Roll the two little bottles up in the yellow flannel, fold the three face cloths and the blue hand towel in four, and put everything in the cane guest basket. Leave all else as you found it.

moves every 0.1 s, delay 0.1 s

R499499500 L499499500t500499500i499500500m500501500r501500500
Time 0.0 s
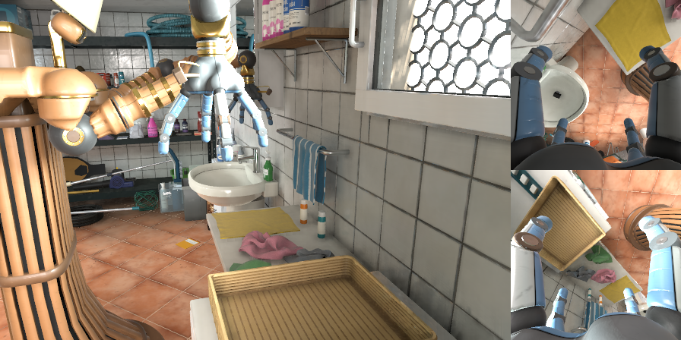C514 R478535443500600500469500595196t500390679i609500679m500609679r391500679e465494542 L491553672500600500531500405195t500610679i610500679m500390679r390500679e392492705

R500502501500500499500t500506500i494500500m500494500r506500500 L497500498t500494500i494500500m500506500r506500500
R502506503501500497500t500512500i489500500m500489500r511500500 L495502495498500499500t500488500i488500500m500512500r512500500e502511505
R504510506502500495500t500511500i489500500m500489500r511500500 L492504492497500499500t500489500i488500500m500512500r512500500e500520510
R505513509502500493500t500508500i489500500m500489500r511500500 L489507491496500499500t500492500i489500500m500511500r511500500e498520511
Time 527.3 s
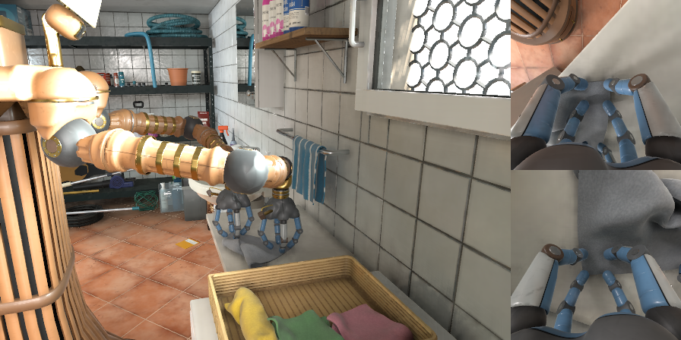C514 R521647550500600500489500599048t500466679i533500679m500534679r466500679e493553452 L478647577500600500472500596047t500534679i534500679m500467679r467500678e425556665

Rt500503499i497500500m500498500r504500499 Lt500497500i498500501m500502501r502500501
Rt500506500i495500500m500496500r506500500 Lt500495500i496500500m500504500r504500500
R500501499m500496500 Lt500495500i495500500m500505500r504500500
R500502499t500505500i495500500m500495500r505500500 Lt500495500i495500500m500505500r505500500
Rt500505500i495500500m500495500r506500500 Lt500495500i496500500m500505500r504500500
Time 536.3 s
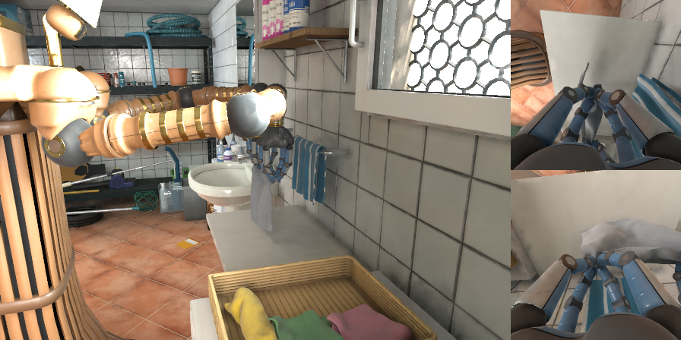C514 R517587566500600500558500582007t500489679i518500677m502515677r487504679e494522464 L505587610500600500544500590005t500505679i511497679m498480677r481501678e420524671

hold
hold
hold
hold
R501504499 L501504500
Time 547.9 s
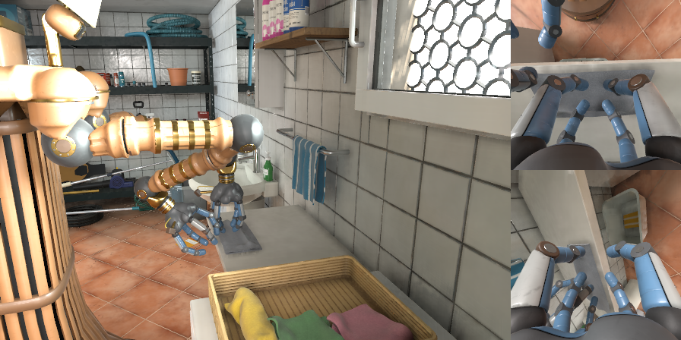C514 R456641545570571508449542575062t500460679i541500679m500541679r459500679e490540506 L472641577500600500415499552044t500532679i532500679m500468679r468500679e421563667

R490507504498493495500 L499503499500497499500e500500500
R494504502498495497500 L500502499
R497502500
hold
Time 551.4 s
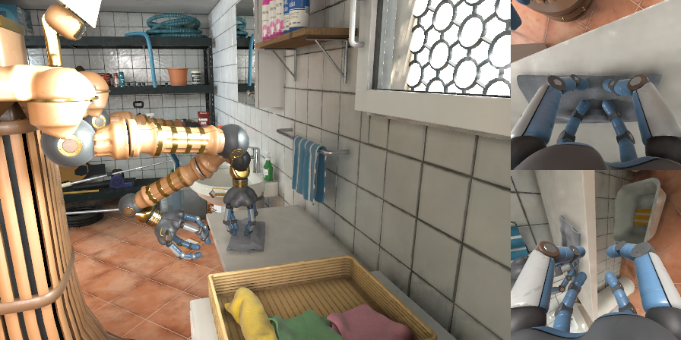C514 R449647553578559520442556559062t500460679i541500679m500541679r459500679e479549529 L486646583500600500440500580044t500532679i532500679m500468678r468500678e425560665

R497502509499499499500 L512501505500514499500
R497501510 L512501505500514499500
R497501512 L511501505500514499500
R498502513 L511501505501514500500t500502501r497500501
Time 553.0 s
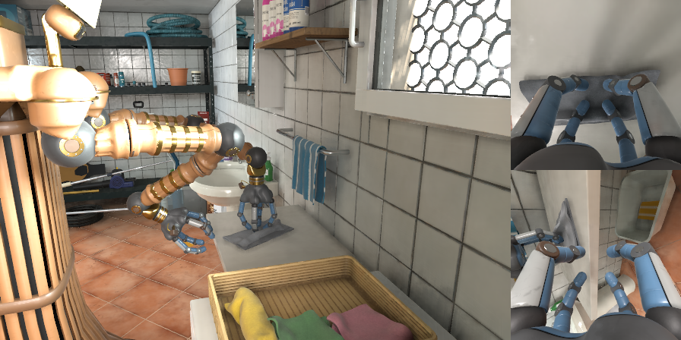C514 R451650570578559521442558557062t500460679i541500679m500541679r459500679e477547534 L501646590500600500521500598045t500532679i532500679m500467679r468500679e429554662

R509500501 L503501501500515500500r497500501
R509500501 L503501501500514500500
R509500501 L502501500500514500500i503502501
R508500501 L501501500500513500500e503499497
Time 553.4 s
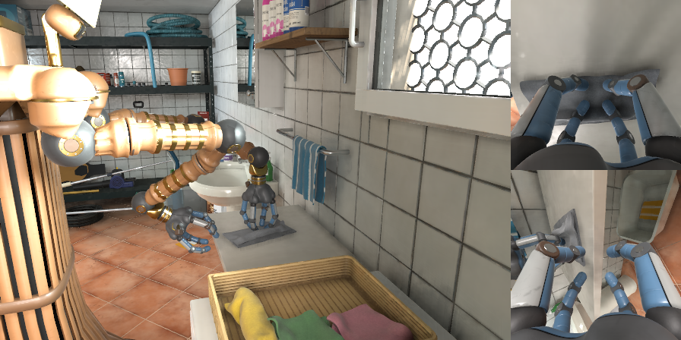C514 R455650571578559521442558557062t500460679i541500679m500541679r459500679e478545532 L502646591500600500541500591045t500532679i532500679m499467679r467500679e429554661

R507500501 L501501500500511500500
R505500500 L500501499501508499500
R503499500 L499501499501505499500
Lm501499501
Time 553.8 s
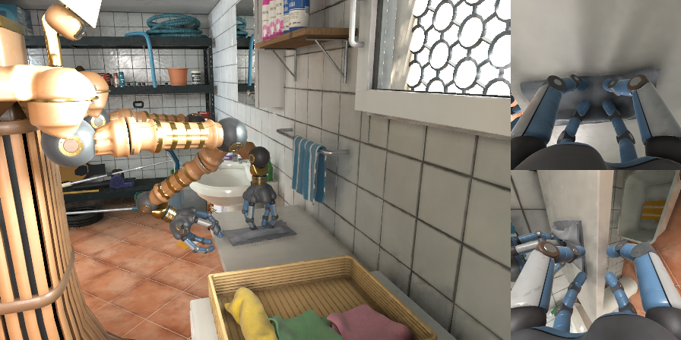C514 R458651571578559521442558557062t500460679i541500679m500541679r459500679e479544531 L503646591500600500553500585045t500532679i532500679m499467679r467501679e430553661

R500499499 Lt500502500
Li503501500
Lm501498501r498499500
hold
Lr499499500
R500500499 Li502501501m501498501
R500500498
Li502501502
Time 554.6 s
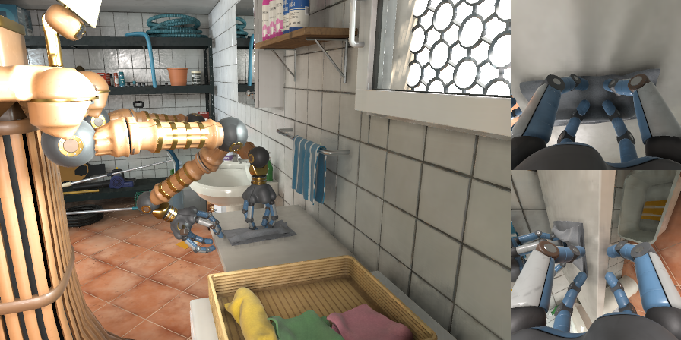C514 R459651571578559521442557557062t500460679i541500679m500541679r459500679e479544530 L503646591500600500555500584045t500533679i533500678m500468679r467500679e430553661

Lr499498501
Lt500501501
hold
Li502500501r499499501
Lm501498501
L497501499
R499499499 L494502498500501500500
R499498499 L491502497
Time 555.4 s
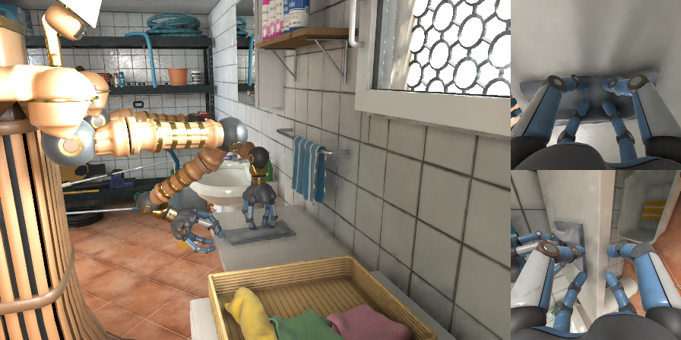C514 R459651571578559521442557557062t500460679i541500679m500541679r459500679e479544530 L502646591501600500555500584045t500532679i532500679m500468679r467500679e429553662

L489501497m501497501
R500498499 L488501497
L487502496500501501500
L487502496i503499501r500499500e499500501
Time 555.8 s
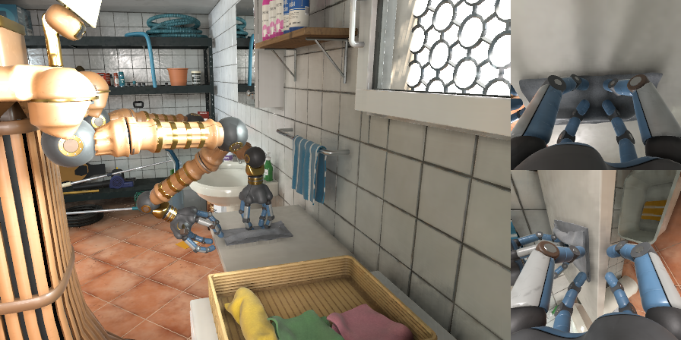C514 R459650571578559521442557557062t500460679i541500679m500541679r459500679e479543530 L498646590501600500556500583045t500532679i532501679m500468679r467500679e427553663

R499499499 L487501496
L488501497
L488502496
L487502496
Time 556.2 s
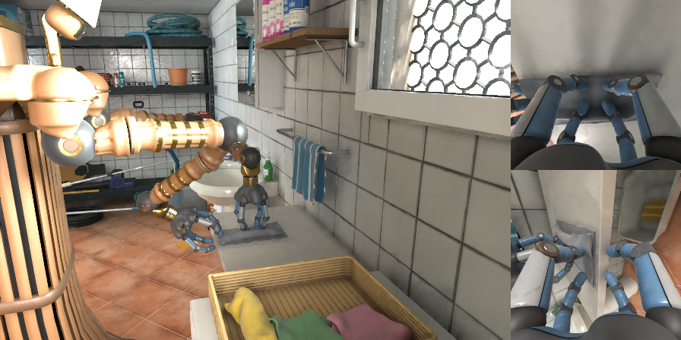C514 R459650571578559521442557557062t500460679i541500679m500541679r459500679e479543530 L494646588500600500556500583045t500532679i532500679m500468679r468500679e426553665

L487501496r499499500
L488501496
L488502496i503499500
L487501496t500501500
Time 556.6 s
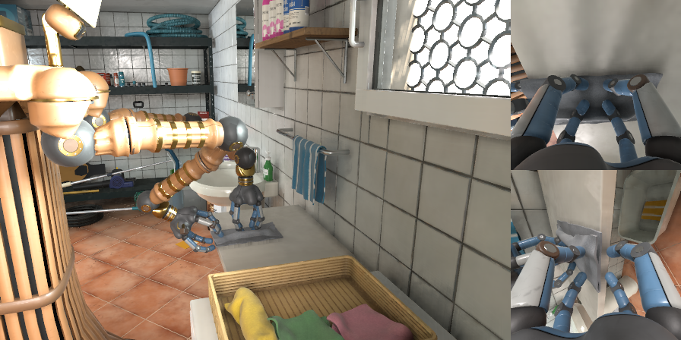C514 R459650571578559521442557557062t500460679i541500679m500541679r459500679e479543530 L489646587500600500556500583045t500532679i532500679m500468679r468500679e425553666

L487501496
L487502496i502499501e499500501
L488501496
L489501497
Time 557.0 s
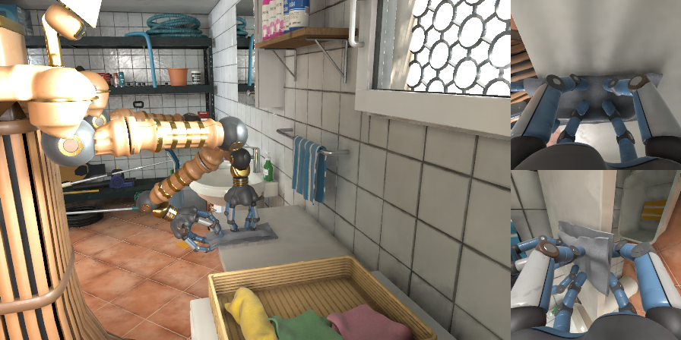C514 R459650571578559521442557557062t500460679i541500679m500541679r459500679e479543530 L484646586500600500556500583045t500532679i533500678m500468679r468500679e424553668

L491501498
L494501498
L496502498
Lm500498501
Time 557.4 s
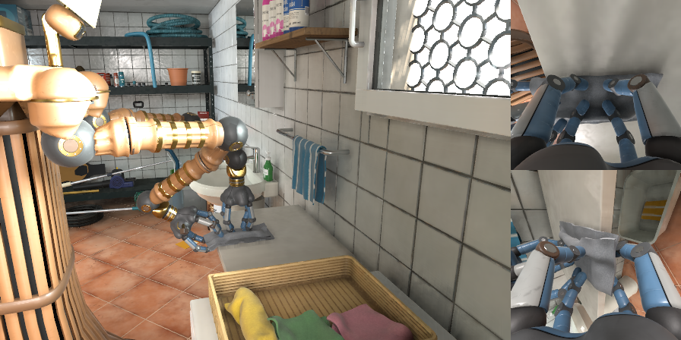C514 R459650571578559521442557557062t500460679i541500679m500541679r459500679e479543530 L481646585500600500556500583045t500532679i533500679m500468679r468500679e423553668

L498501499i501499502
Lr499500501
hold
Rt500505500i495500500m500495500r505500500
R499499498
R498499498t500505500i494500500m500494500r505500500
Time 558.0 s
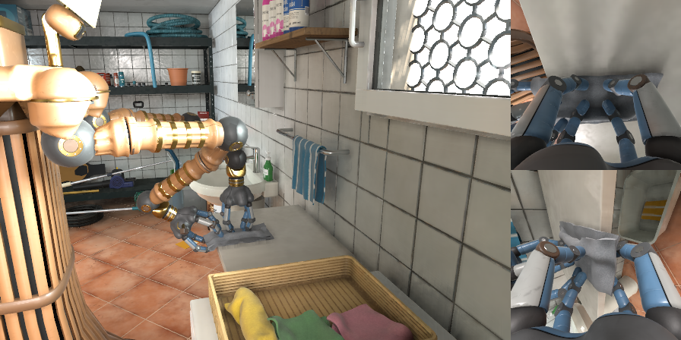C514 R459650571578559521442557557060t500461679i540500679m500540679r460500679e479543530 L481646585500600500556500583045t500532679i532500680m500468679r468500679e423553668

R498499498t500505500i494500500m500494500r505500500 Li502499500
R498500498t500505500i494500500m500494500r505500500 Lt500501501
R498500498t500505500i494500500m500494500r505500500
R498499498t500505500i494500500m500494500r505500500 L499498499
